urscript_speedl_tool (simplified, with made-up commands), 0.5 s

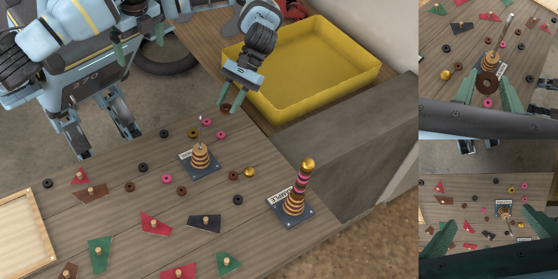R -165 660 819, 0 100 0, 74 0 67, 110. L 60 841 801, -43 72 -54, -78 0 62, 37. Base. Camera 1033, 1 78 63, 100 -1 0

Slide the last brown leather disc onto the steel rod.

right: speedl(in_tool([0.000, 0.000, 0.000, 0.00, 0.00, 0.00]), a=5)
right: rq_move(0)
left: speedl(in_tool([0.156, 0.026, 0.004, 0.00, 0.00, 0.00]), a=5)
left: rq_move(189)
set_base([0.000, 0.000, 0.000])
